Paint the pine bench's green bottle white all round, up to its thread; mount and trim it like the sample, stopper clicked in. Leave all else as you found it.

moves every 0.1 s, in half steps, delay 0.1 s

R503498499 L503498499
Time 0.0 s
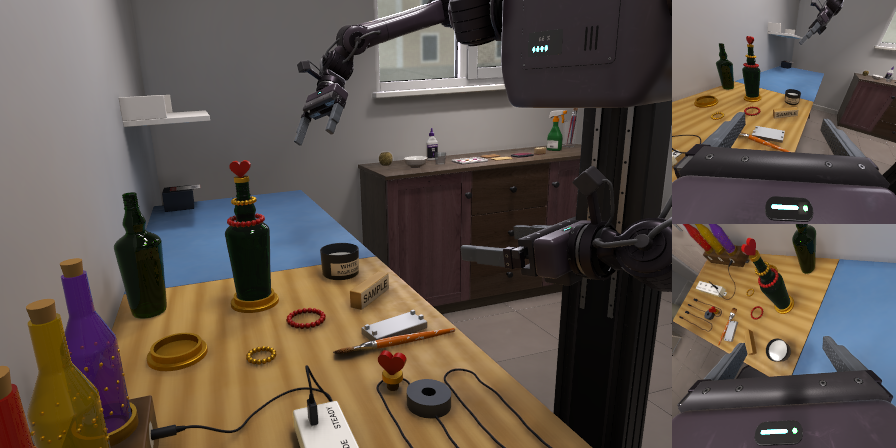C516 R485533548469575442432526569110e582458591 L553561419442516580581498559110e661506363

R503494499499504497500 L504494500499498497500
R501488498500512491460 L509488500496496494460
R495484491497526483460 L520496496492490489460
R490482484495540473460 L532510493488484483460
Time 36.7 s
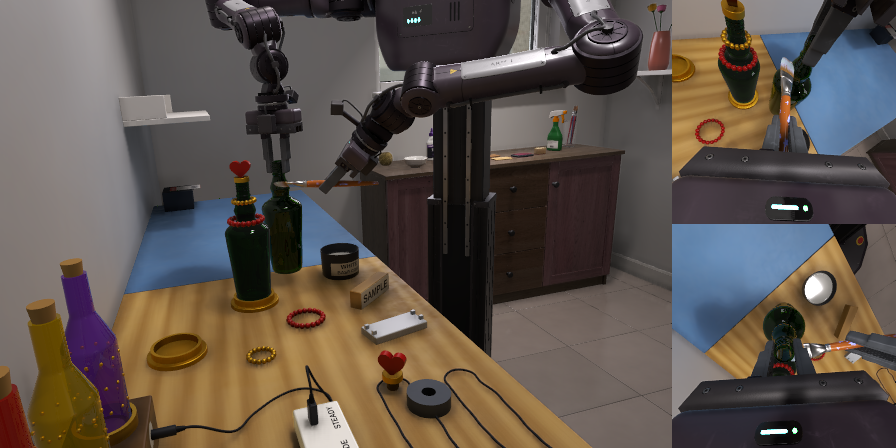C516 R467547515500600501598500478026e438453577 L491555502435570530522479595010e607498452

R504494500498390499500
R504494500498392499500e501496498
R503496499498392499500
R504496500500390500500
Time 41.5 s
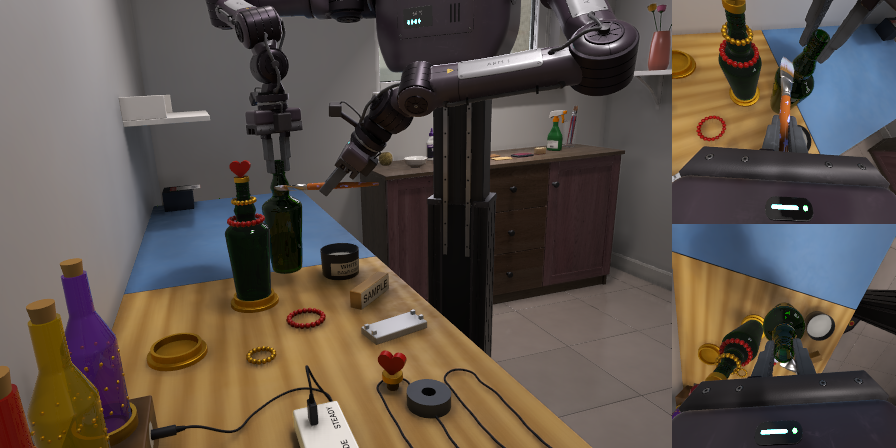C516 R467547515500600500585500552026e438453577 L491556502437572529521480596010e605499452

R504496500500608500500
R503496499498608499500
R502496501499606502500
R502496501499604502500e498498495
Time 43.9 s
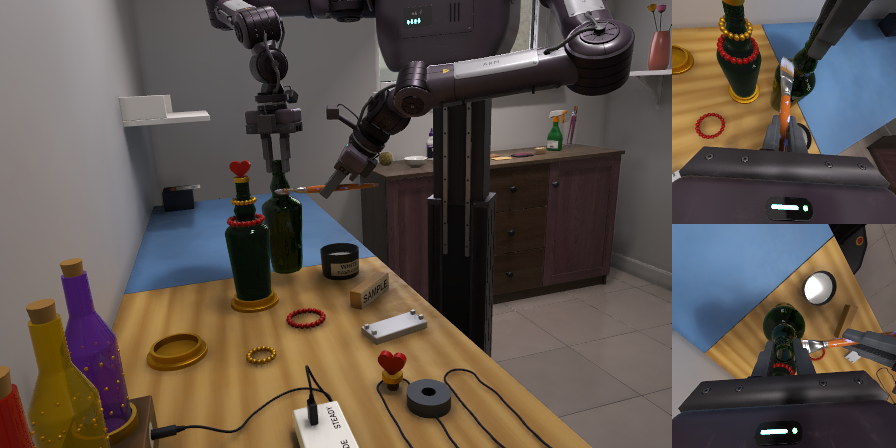C516 R467547515500600501598500478026e438453577 L491557502439574529521479596010e604498452

R504496500500392500500e499496493
R504496500500392500500 L503498504
R503496499498392499500
R504496502498392499500e502496501
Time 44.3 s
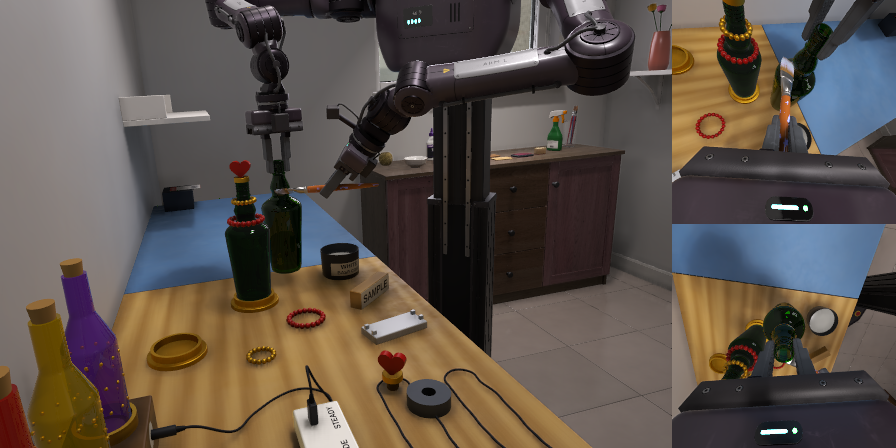C516 R467547514500600501577500564026e437453576 L491557502439574529520479596010e604498452

R504496502498392499500
R504496500497392501500
R504496500499394502500
R504496500500394500500e500494491
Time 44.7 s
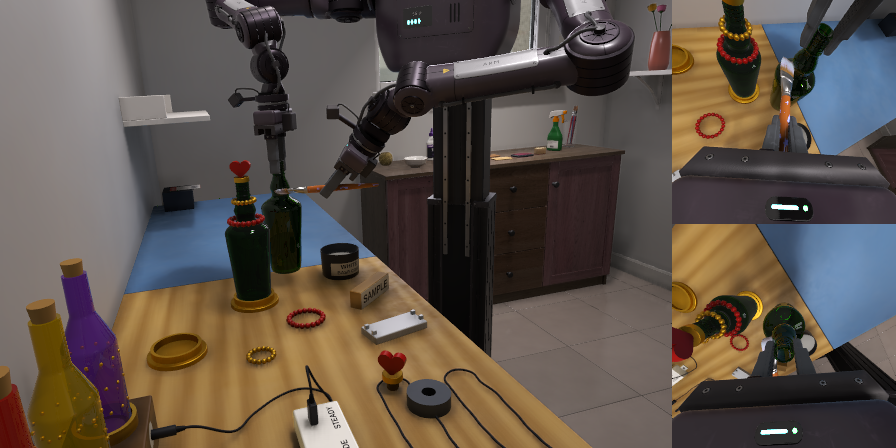C516 R467547515500600500516500599026e438452576 L491557502439574529520479596010e604498452

R504496500498392499500
R503494499498394499500
R504496500500394500500
R504496500500394500500e500492496
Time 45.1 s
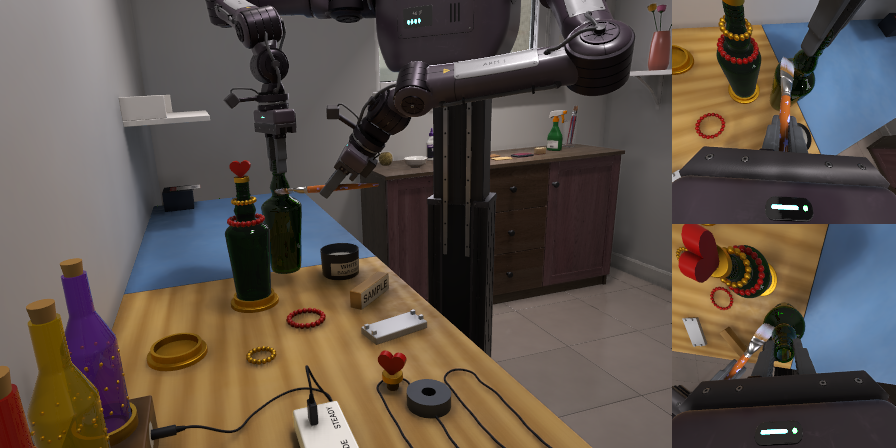C516 R467547515500600501439500580026e438451576 L491557502439574529521479596010e604498452

R503496499498394499500
R503496499498392499500
R504496500498392499500
R504496500497394501500
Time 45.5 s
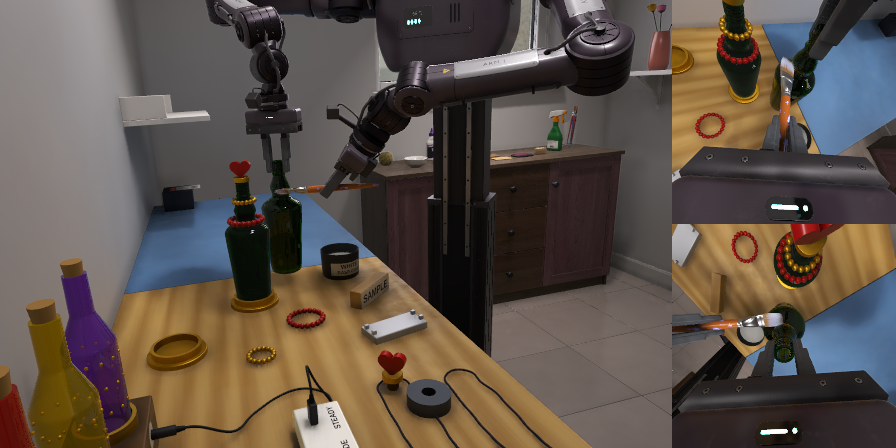C516 R467547515500600501401500510026e437451576 L491557502439574529520479596010e604499452

R504496500497394501500e501496494
R504496500500392500500
R503494499500394500500
R503496499498394499500
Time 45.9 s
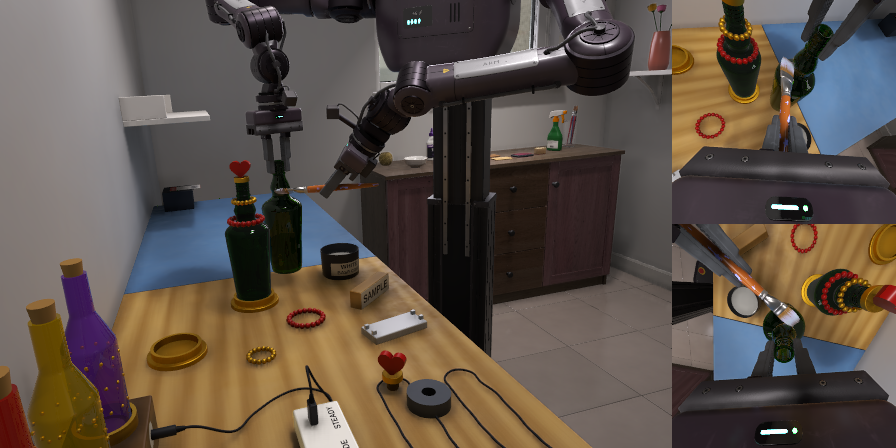C516 R467547515500600501424500435026e437450575 L491557502439574529520479596010e604498452

R504496500498394499500e501494498
R504496500498396499500
R503494499498410499500
R503496499500436500500 L503498504500502500500
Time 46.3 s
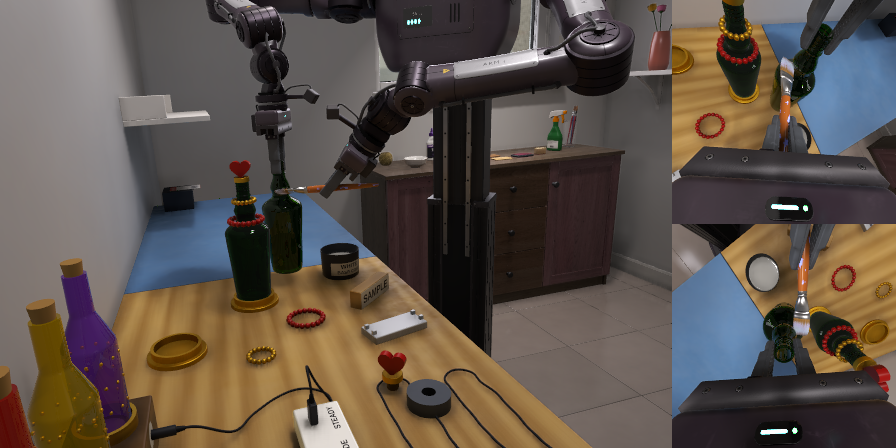C516 R467547515500600500492500400026e437450575 L491557502439574529520479596010e604499452

R504496500499490502500 L503504504499502497500
R505496498497542501500 L501508503498502495500
R503496499498578499500e501498498 L504508502
R502496501498598499500
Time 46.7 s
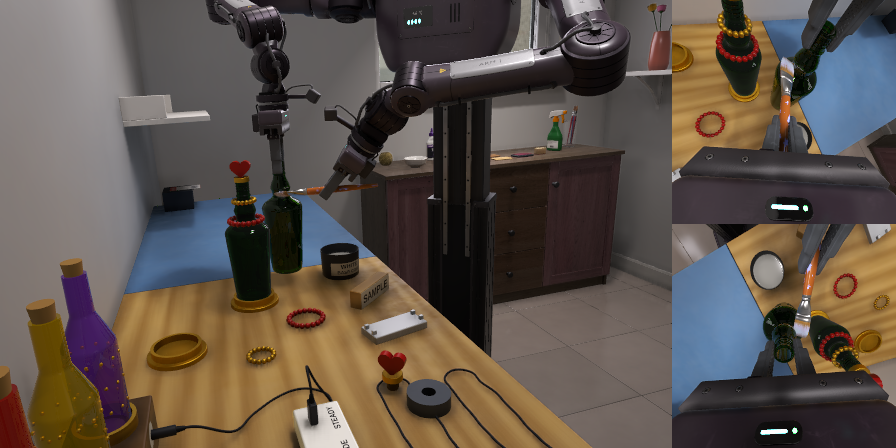C516 R467547515500600501488501401026e437450575 L491558502441575528520480596010e602498452

R503496499497606501500
R504496500499606502500
R504494500500606500500
R503496499498608499500e502500501
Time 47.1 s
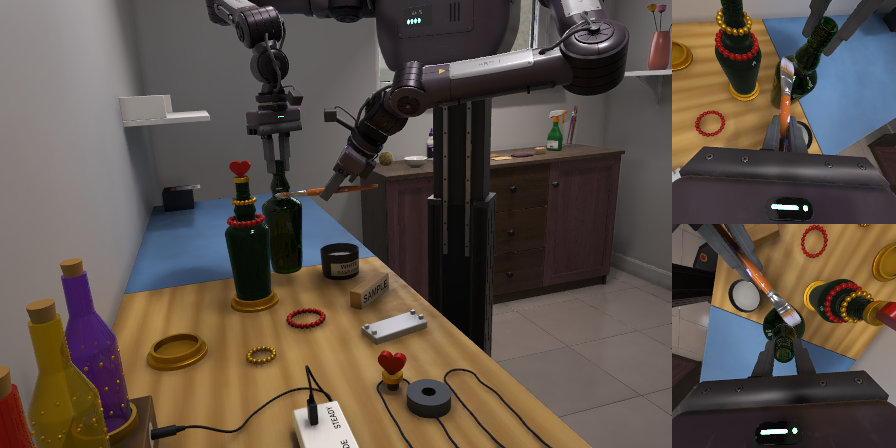C516 R467547515500600501420501439026e437450575 L491559502441576528520480596010e602498452

R502496501497608501500
R502496501499606502500
R504496502500606500500
R503496499499606502500e501498494
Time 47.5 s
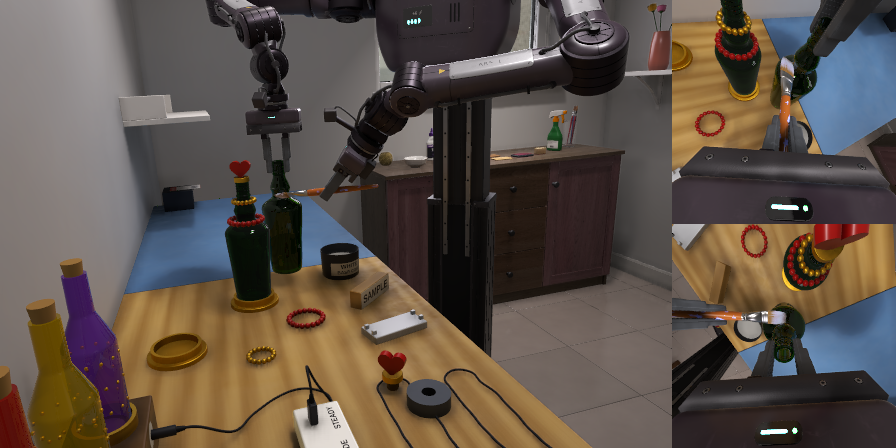C516 R467547515500600500401500516026e437451576 L491559502441576528520480596010e602498452

R503496499499606502500
R504494500497606501500
R504496502498606499500
R504496502500608500500 L503498504
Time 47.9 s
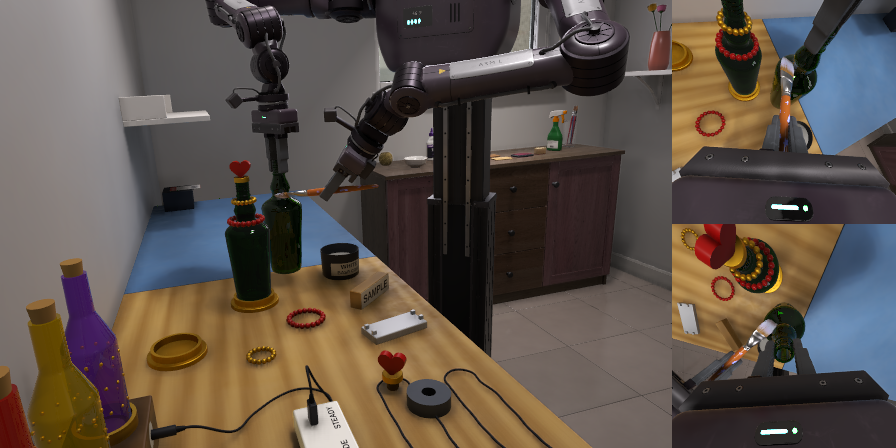C516 R467547514500600500444500583026e437451576 L491559502441576528520480596010e602498452

R502496501500608500500e502496492
R503496499499606502500
R503496499499606502500
R504496500500606500500
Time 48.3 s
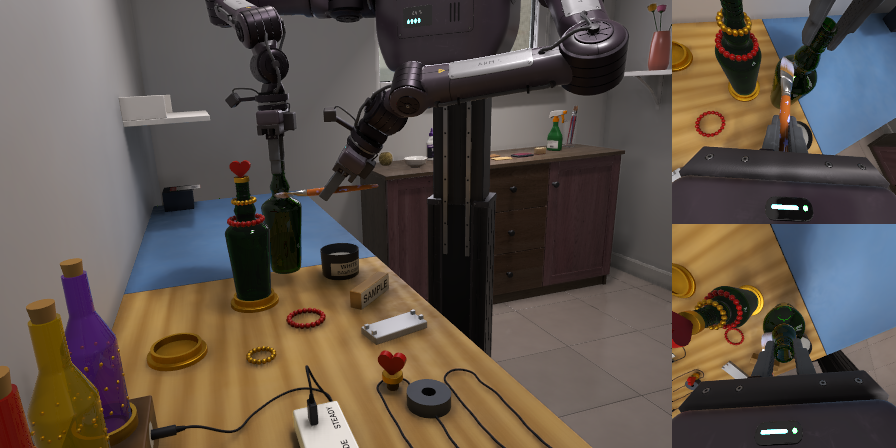C516 R467547515500600500521500598026e437451576 L491559502441576528520480596010e602498452

R504496500498606499500
R504496502497608501500
R504496502499608502500e499498497 Le497502501
R502496501500606500500
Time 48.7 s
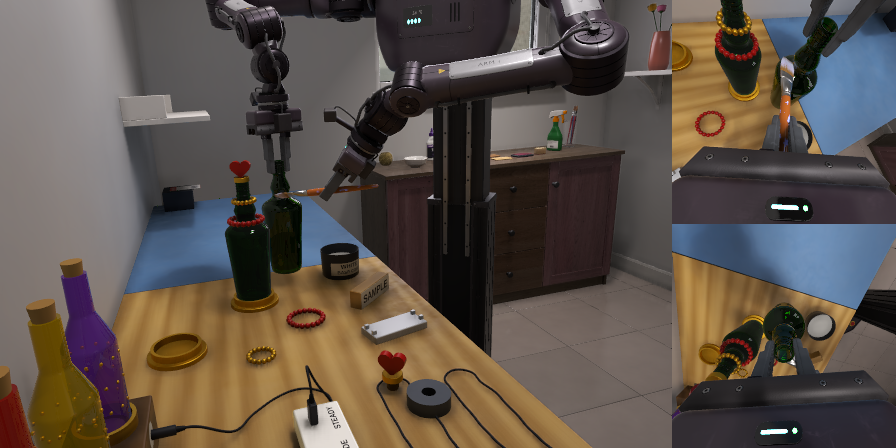C516 R467547515500600500586500551026e438453577 L491559502441576528520480596010e602498452

R503494499498606499500
R504496500498606499500
R504496502500606500500e498500495
R502496501500604500500
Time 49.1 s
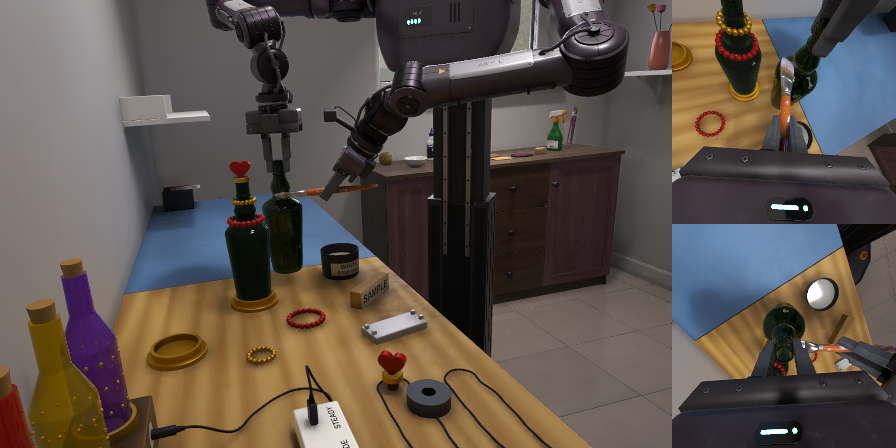C516 R467547515500600500597500474026e438453577 L491559502441576528520480596010e602499453

R503496499499588502500
R503496499499568502500
R504496500498538499500
R504494500498514499500
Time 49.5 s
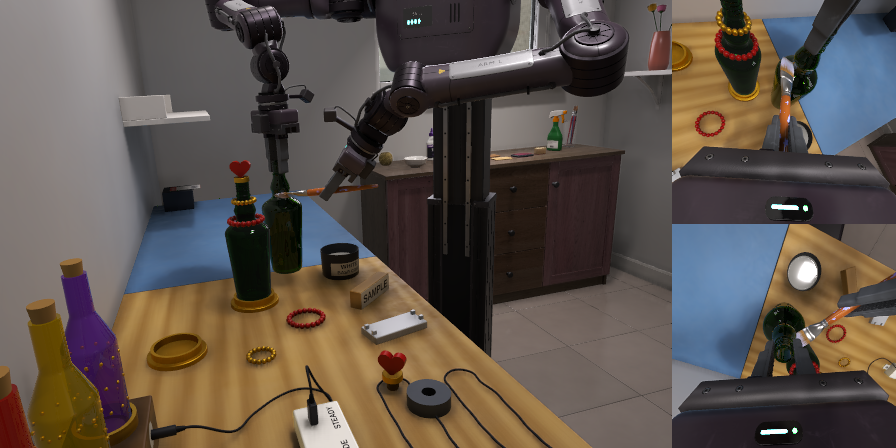C516 R467547515500600501564500423026e438454577 L491559502441576528520480596010e602499453

hold
hold
R503496499
hold
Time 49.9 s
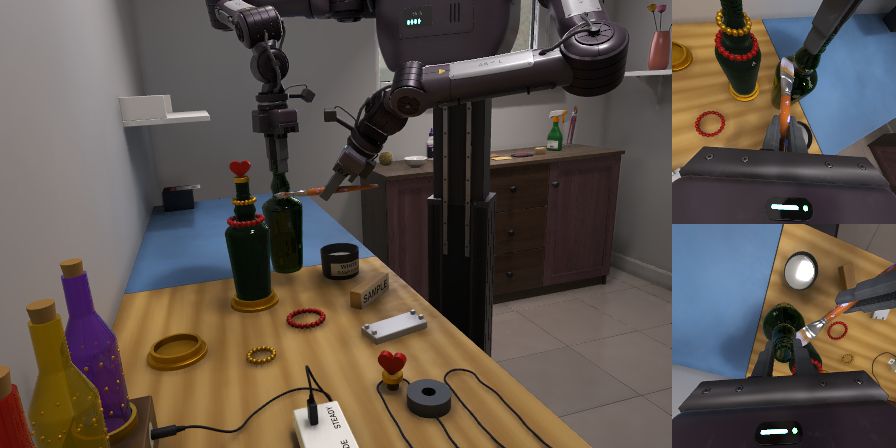C516 R467547515500600501563500422026e438454577 L491559502441576528520480596010e602499452

hold
hold
hold
hold
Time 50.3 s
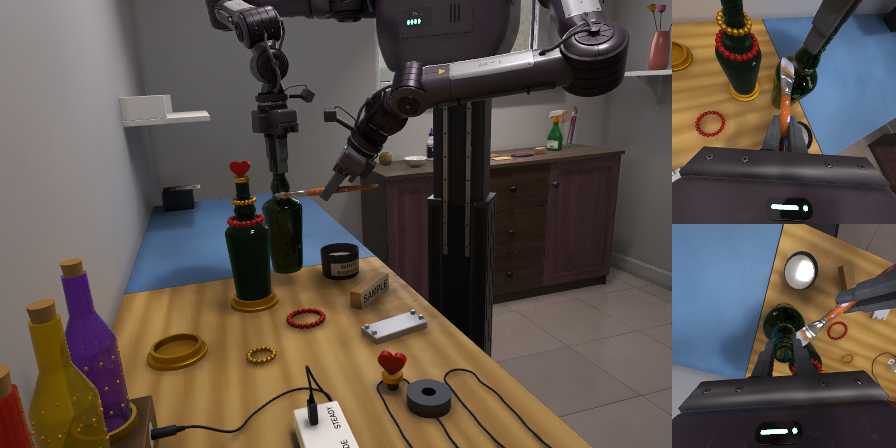C516 R467547515500600501563500422026e438454577 L491559502441576528520480596010e602499452

hold
hold
hold
hold
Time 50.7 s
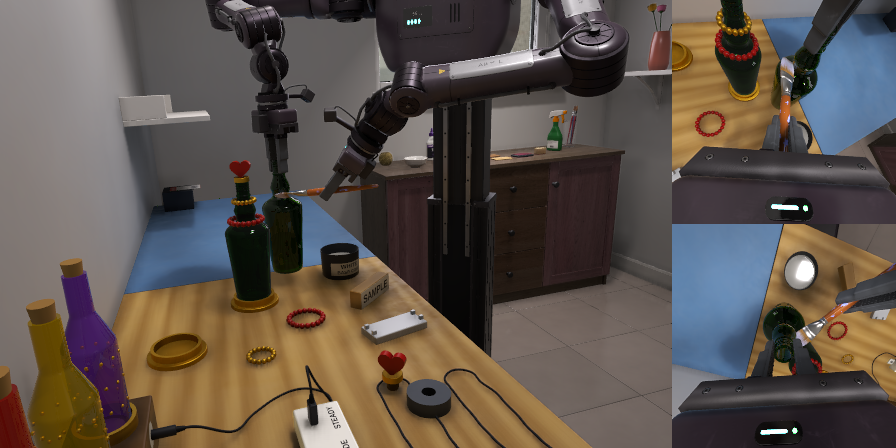C516 R467547515500600501563500422026e438454577 L491559502441576528520480596010e602499452

L504496486
L507500470
L519524451499500497500
L532550451499500493500
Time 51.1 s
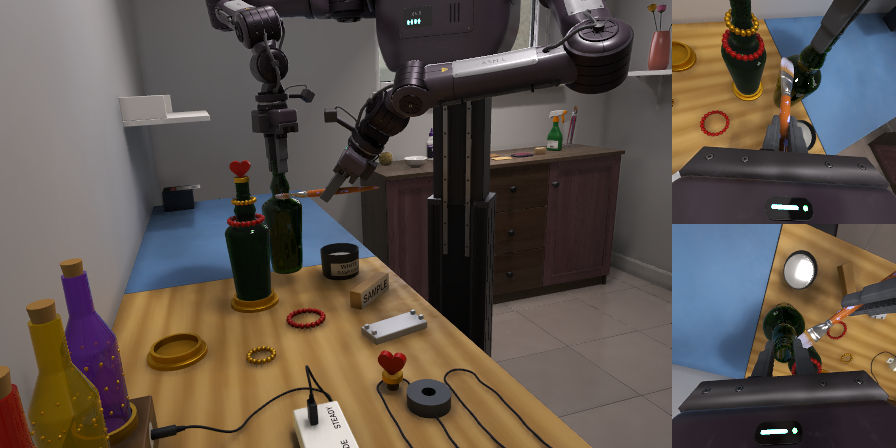C516 R467547514500600500563500422026e438454577 L492559498442576529521480596010e603498452

L553566477499500493500
L569570513498500495500
L571562541496506489500
L564550552493512481500
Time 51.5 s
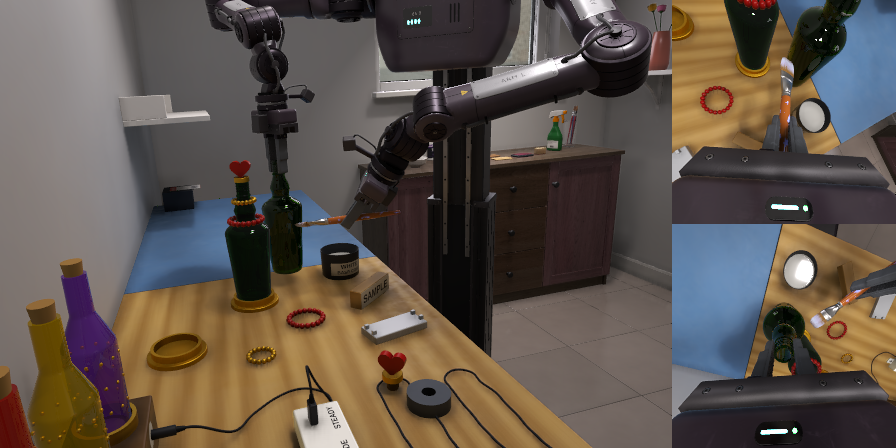C516 R467547514500600500563500422026e438454577 L506575497448580529521480596010e611500453

L546532557492518474500
L531516557494520471500
L520508551492520470500
L514512544490520469500
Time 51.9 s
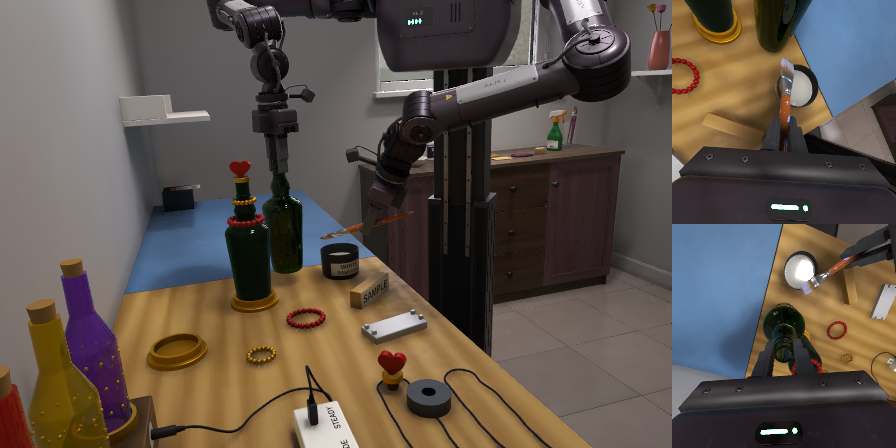C516 R467547514500600500563500422026e438454577 L513580507466589530529480593010e604501454

L508524535490514469500
L502534523488508470500
L500530513489502477500
L497520505493500488500
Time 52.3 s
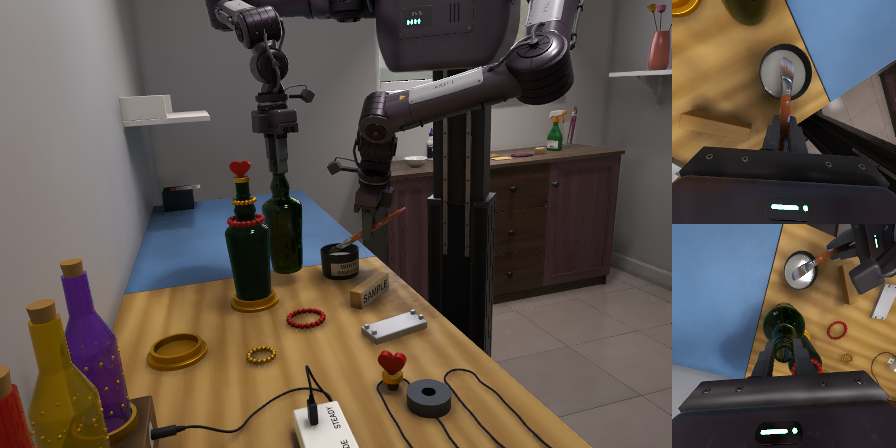C516 R467547514500600500563500422026e438454577 L513586514490596525533480592010e585501460

L502508501498498499500
L508498497503496508500
L512490497507494519500
L512486497509490527500
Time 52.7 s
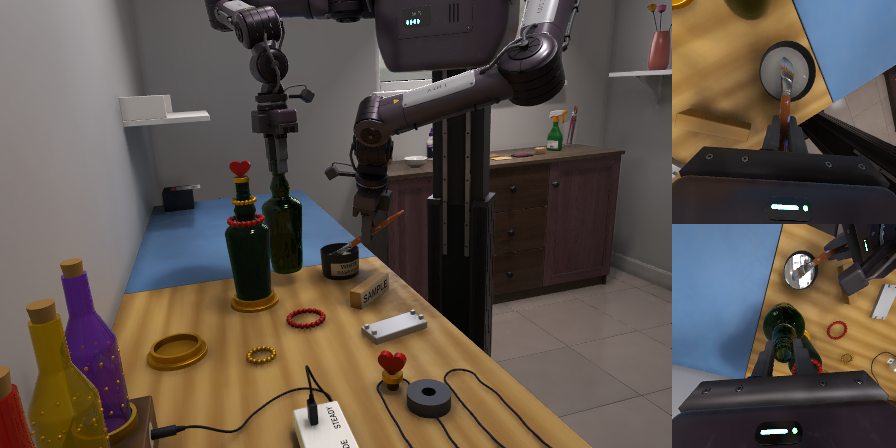C516 R467547514500600500563500422026e438454576 L513588514489597524531481593010e582502462

L513484495511490528500
L513482495509490527500
L510486498508492521500
L507492499507494514500
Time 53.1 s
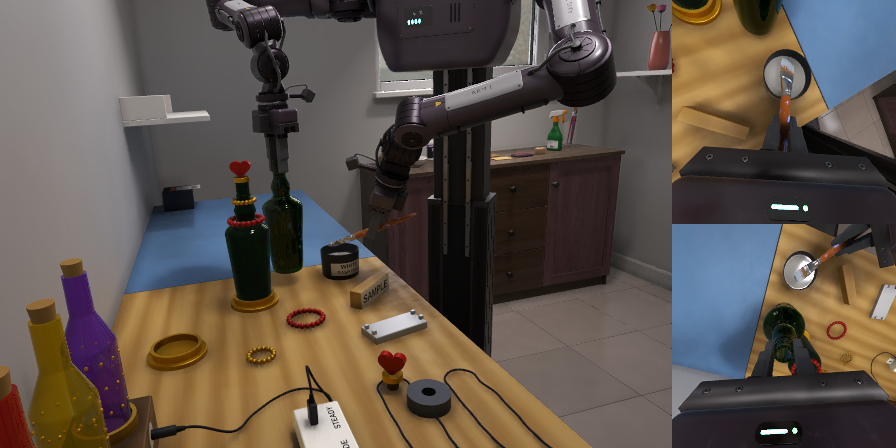C516 R467547514500600500563500422026e438454577 L516584513469590529528480594010e599503456

hold
L504498502
L501498503499500502500
R504496502
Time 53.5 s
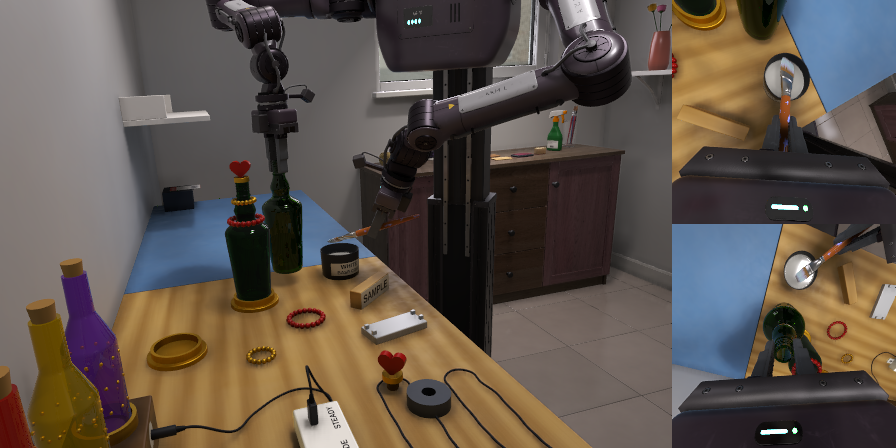C516 R467547514500600500563500422026e438454577 L516584513464588530527479594010e605503455

hold
L504498500
hold
hold
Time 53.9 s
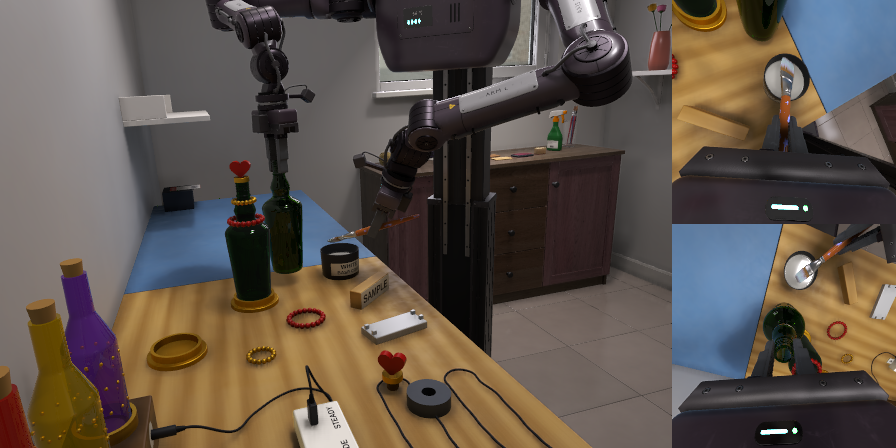C516 R467547515500600500563500422026e438454577 L516584513464588530527479594010e605503455

hold
hold
hold
L498502490501498503500
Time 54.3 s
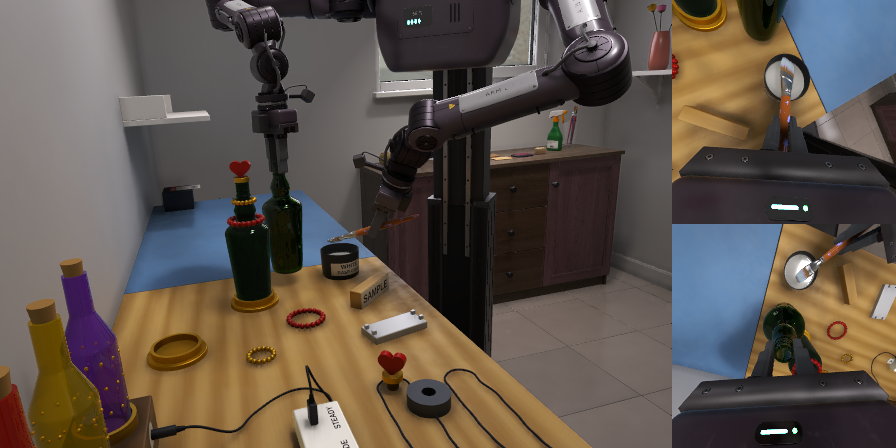C516 R467547514500600500563500422026e438454577 L516584512464588530527479594010e605503455

L491506473503494508500
L479510450503488517500
L466514431503486521500
L446512432503488521500
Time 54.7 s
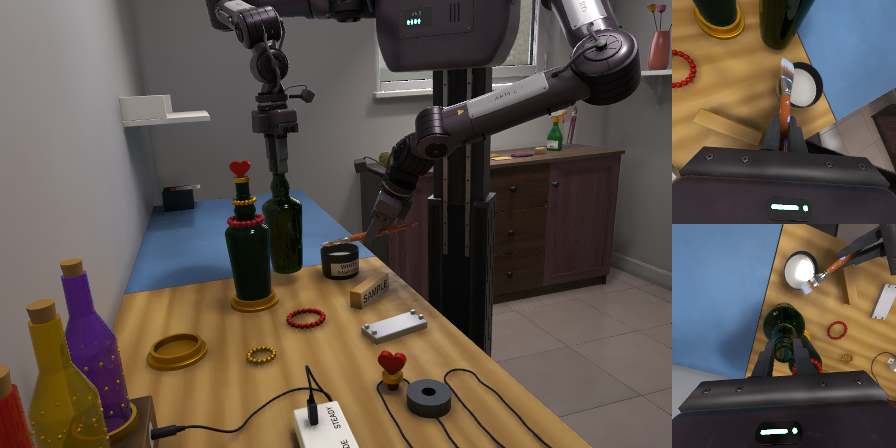C516 R467547515500600500563500422026e438454577 L512586505455584529523479595010e609502455

L429512444502490519500
L427528467503494512500
L441546490501498507500
L467550509
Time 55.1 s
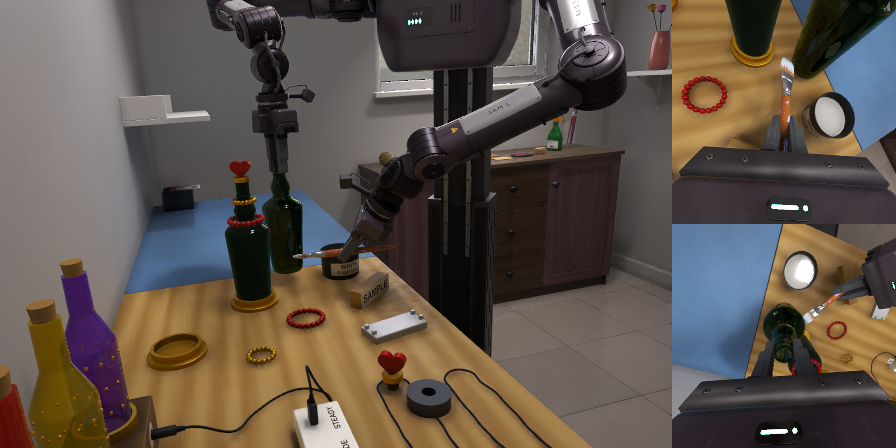C516 R467547514500600500563500422026e438454577 L497591494444578529520479596010e604504457

L491542520
L500524524
L500504524
L499482515
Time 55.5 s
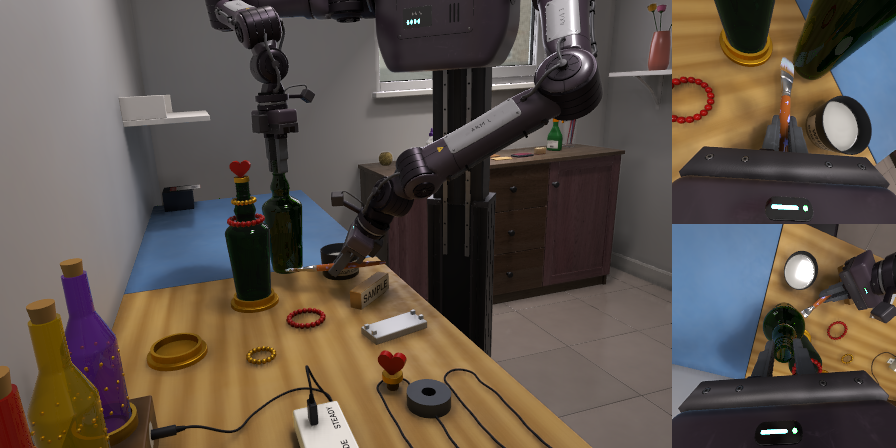C516 R467547515500600500563500422026e438454577 L494599498443578528520480596010e598508462

L502466505
L503460499
L503458499
L504458500
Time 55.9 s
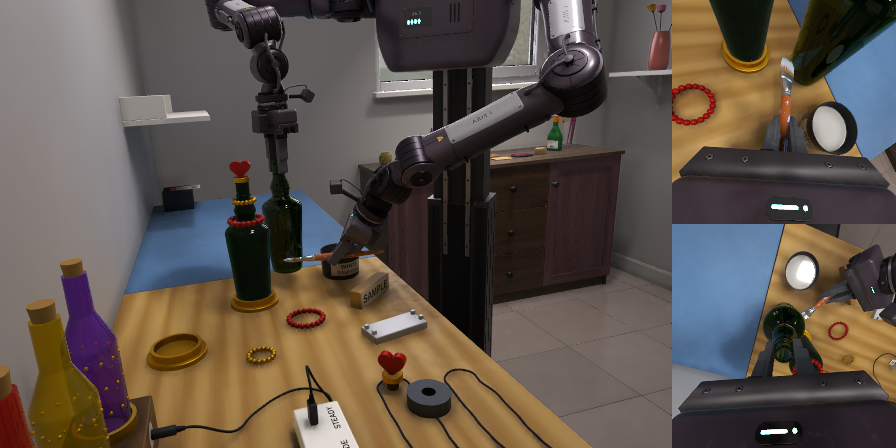C516 R467547515500600501563501422026e437454576 L493592499444578527519480596010e599507461

L504458500
L504458500
L503460499
L502460501
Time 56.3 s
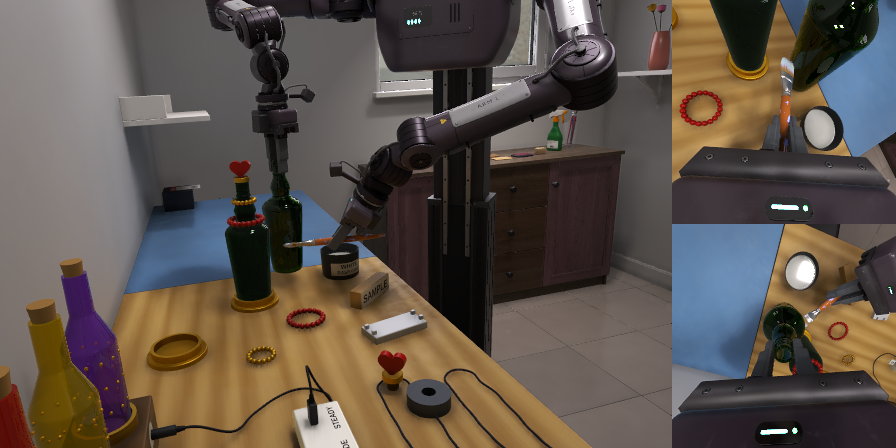C516 R467547515500600501563501422026e437454576 L494584498444578527519480596010e601504457

L502458501
L504458500
L504458500
L503458499
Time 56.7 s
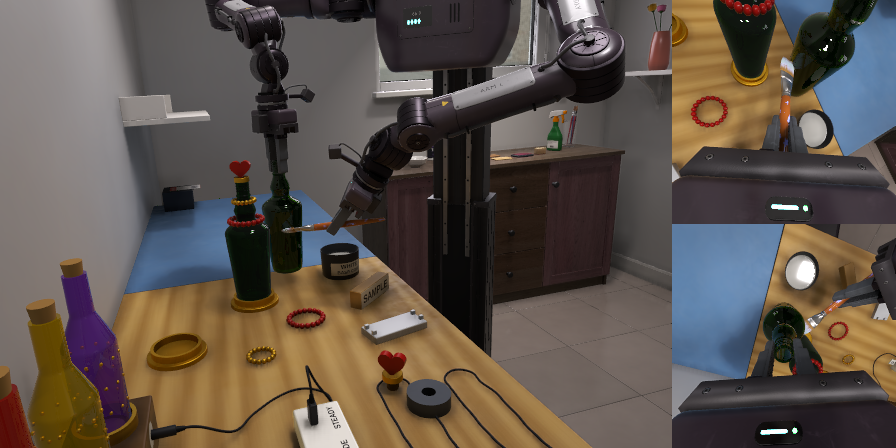C516 R467547515500600501563501422026e437454576 L494575497444578527519480596010e603501454

L504460502
L502460501
R503496499497496501500 L502462501
R503496499497480501500 L504476502
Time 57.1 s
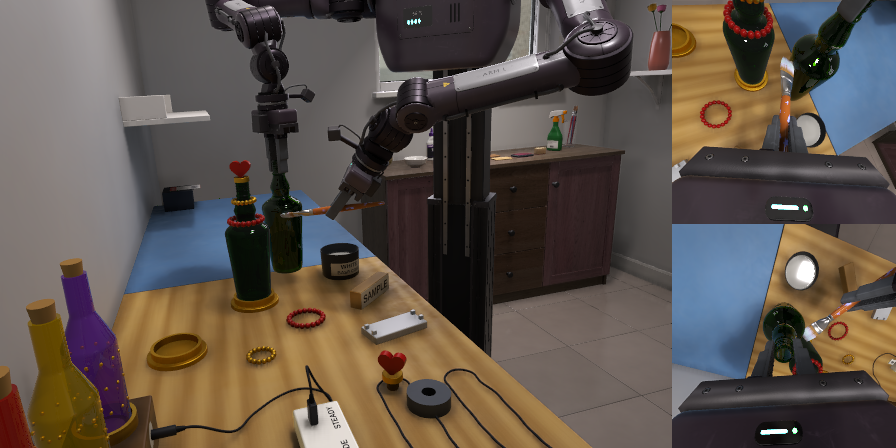C516 R467547515500600501563501423026e437454576 L494566496443578527519480596010e603498452

R504496500498464499500 L501494503
R504496500498472499500 L500514504
L501530507
L503538508
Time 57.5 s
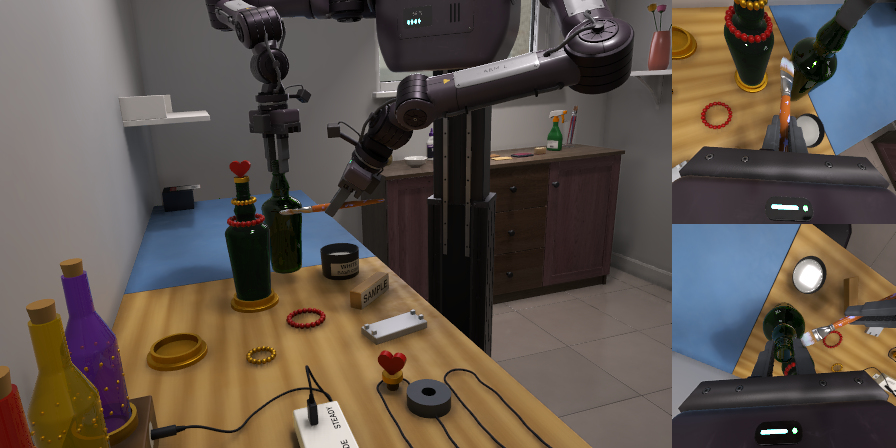C516 R467547515500600501576501435026e438454576 L494567497443578528519480596010e603498452

L503540508
L504540506
L504540506
L504542506
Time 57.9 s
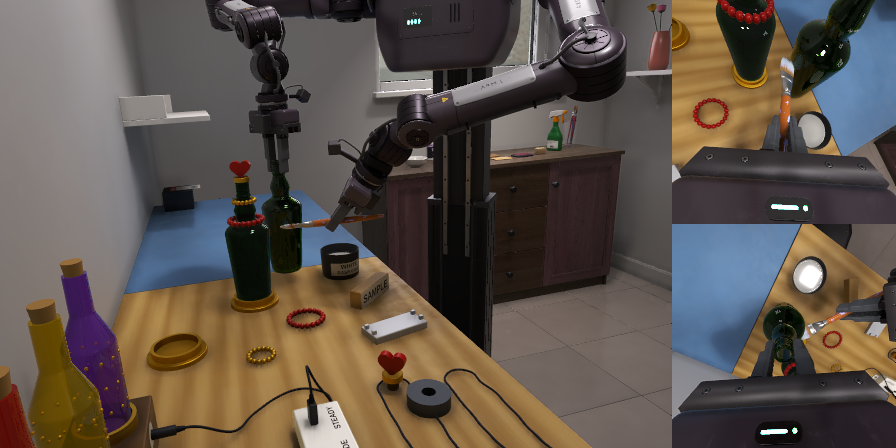C516 R467547515500600501576501435026e438454576 L494575497443578528519480596010e603501454

L504540506
L504540506
L503540508
L502540505
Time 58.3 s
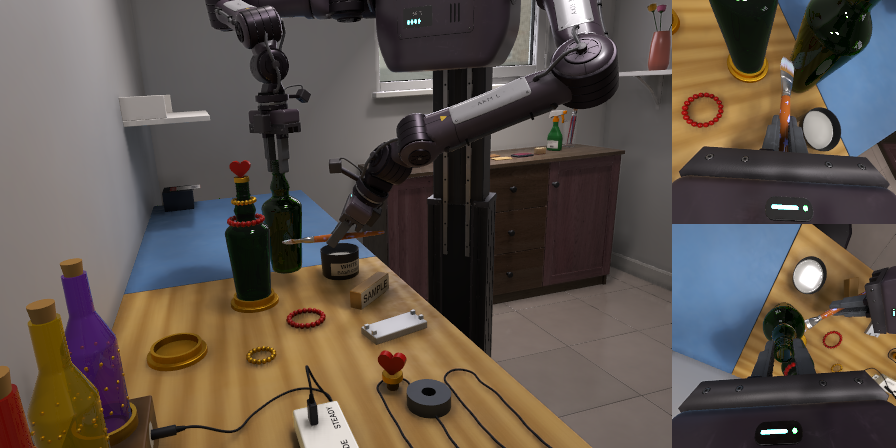C516 R467547515500600501576501435026e437454576 L494584498443578528520480596010e601503457

L502540505
L504540506
L502538505
L500536504
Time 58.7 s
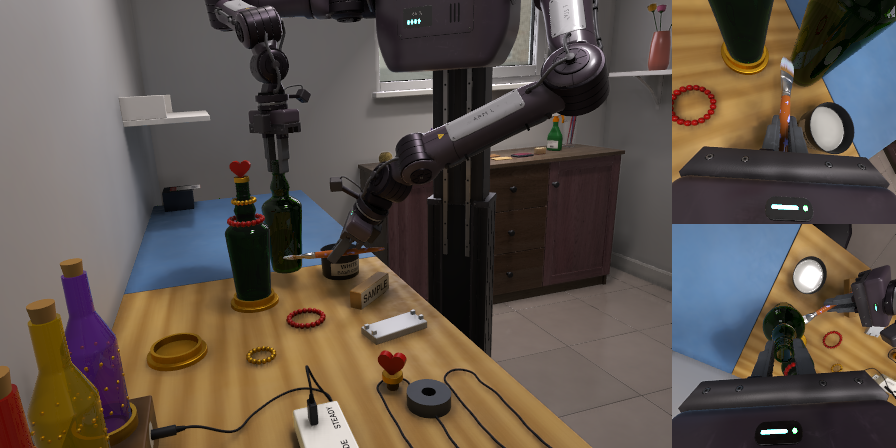C516 R467547515500600501576501435026e437454576 L493593499443578528520480596010e599506460

R504496500496496498500 L502534505
R504496500496480498500e500492500 L503522504
R504496500497464501500 L504504502
R505494498497472501500 L504482500
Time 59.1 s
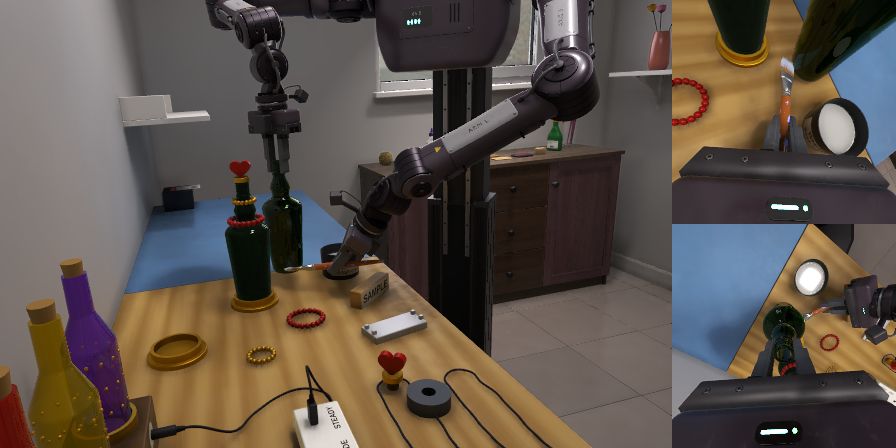C516 R467547515500600501583501444026e437453576 L493599499443578528520480596010e597509463

L504464497
L504458497
L503458499
R502496501 L503460499
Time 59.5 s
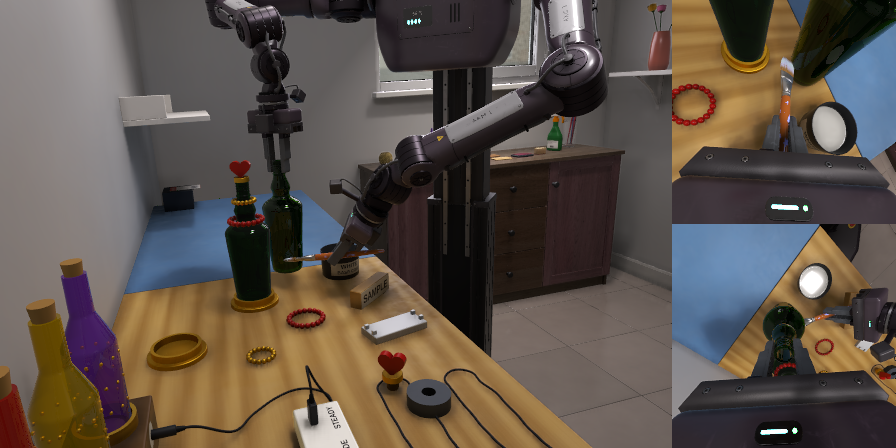C516 R467547515500600501587501451026e437452576 L493592499444578528519480596010e599507460

L503458499
L503458499
L503458499
L503458499
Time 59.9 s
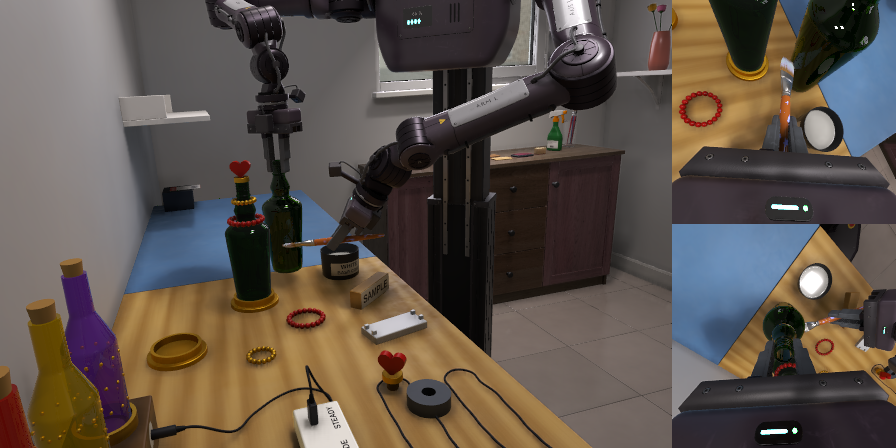C516 R467547515500600501587500451026e437453576 L493584498444578527519480596010e601504457

L504460500
L504460500
L503458499
L503458499
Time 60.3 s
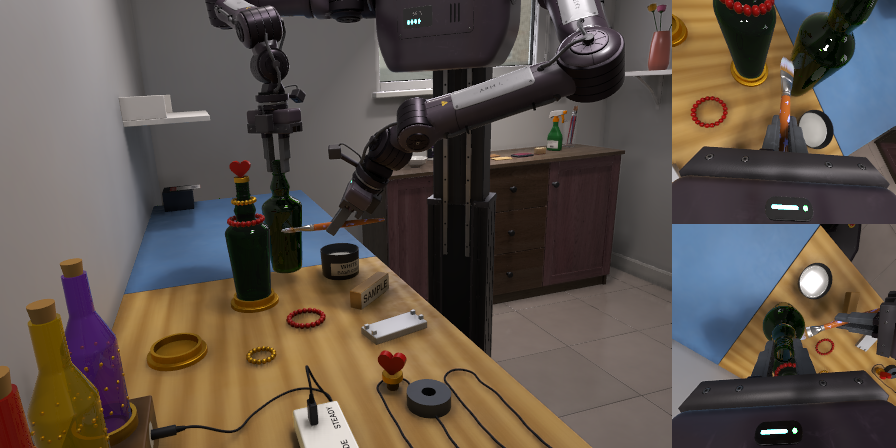C516 R467547515500600501587501451026e437453576 L494575497444578527519480596010e602501454

L503458499
L503460499
L502464501
L503476504
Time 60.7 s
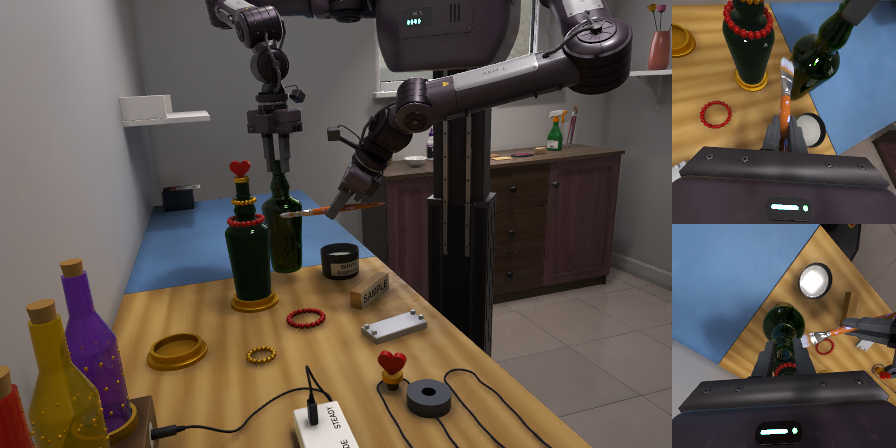C516 R467547515500600501587501451026e437453576 L494567496444578527519480596010e603498452

L503490504
hold
hold
hold
